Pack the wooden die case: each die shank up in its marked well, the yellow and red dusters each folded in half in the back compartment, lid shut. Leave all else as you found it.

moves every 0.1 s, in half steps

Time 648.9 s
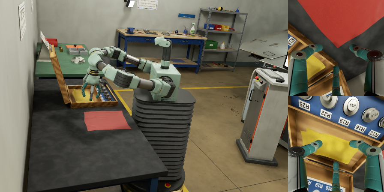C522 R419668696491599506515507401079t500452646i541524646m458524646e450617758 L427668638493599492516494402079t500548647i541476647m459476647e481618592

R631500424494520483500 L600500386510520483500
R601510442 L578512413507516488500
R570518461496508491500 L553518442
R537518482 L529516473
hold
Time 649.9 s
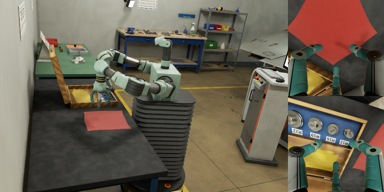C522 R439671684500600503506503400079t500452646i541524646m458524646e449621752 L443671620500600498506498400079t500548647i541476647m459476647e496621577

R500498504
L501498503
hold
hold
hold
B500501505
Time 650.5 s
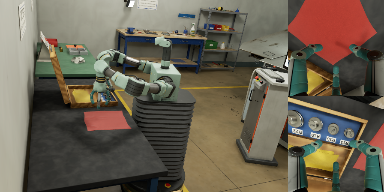C522 R439671685500600503507503400079t500452646i541524646m458524646e449621752 L443671620500600498506498400079t500548647i541476647m459476647e496621577

B501506518
B502512537
B503517553
L504500493 B503519561
B503519560
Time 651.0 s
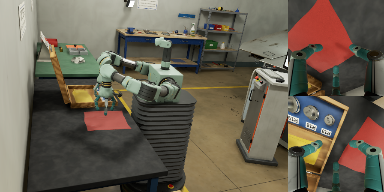C522 R442671660499600503522503402079t500452646i541523646m458524646e443621732 L456671597500600498522498402079t500548647i541476647m459476647e513621564

B502517552
B502511536
hold
hold
R497498510
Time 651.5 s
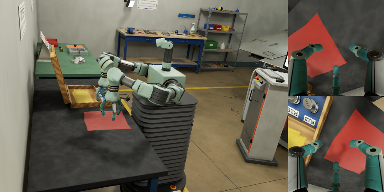C522 R446671648499600503530503405079t500452646i541523646m458524646e440621716 L465671586500600497530498405079t500548647i541476647m459476647e527621556

hold
hold
hold
L502498501
hold
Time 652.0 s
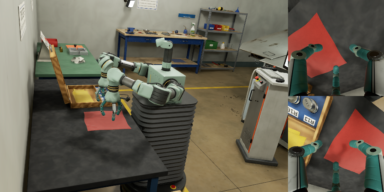C522 R446671647499600503530503405079t500452646i541523646m458524646e441621715 L465671586500600498530498405079t500548647i541476647m459476647e527621556

hold
hold
hold
hold
R502518501 L501518503
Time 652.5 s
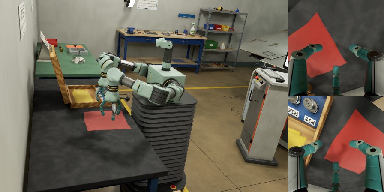C522 R446671647499600503530503405079t500452646i541523646m458524646e441621715 L465671586500600498530498405079t500548647i541476647m459476647e527621556

R502540501 L500540504
R500574500 L497572505
R499592497500502500500 L497592505
R501596498 L498594503
R503584499 L500584504
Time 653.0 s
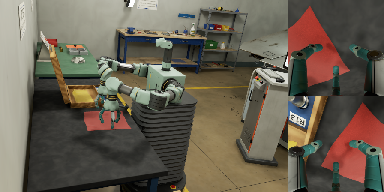C522 R446686647499600503529503404079t500452646i541523646m458524646e439630715 L464686586501600498530498405079t500548647i541476647m459476647e526629554

R503562502 L501560503500500500500
R501540503 L503538504
R501520503 L503518504
hold
hold
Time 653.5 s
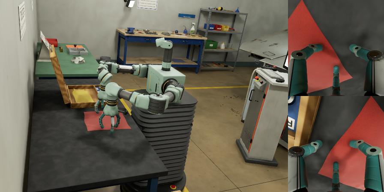C522 R446693647499600503529503404079t500452646i541523646m458524646e438636715 L465693587500600498530498405079t500548647i541477647m459477647e526634554

Ri501501501 Lm500499500
Rm500501501 Li501499500
hold
R503502499 L499502506
R505502491 L497502514m499498500
R508502482 L495504525
R511502472 L493502533
